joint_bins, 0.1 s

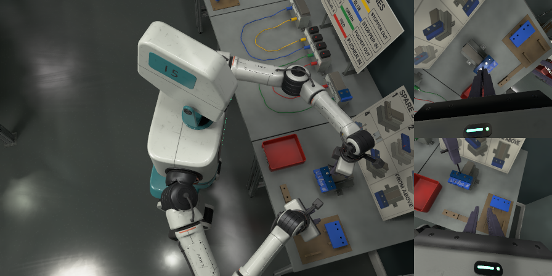R joints 62 58 -59 121 -111 72 23, 497 -176 139, 44 32 -84, 59 -81 1, 24. L joints 90 -1 -76 52 -99 101 39, 556 -3 162, 0 0 -100, -23 -97 0, 4. Torso joints 392. Base. Camera 205 -489 1432, -9 39 -92, 99 17 -3

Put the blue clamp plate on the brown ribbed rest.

128 128 128 128 128 128 128 48 129 128 126 127 130 127 85 1 128 128 128 128
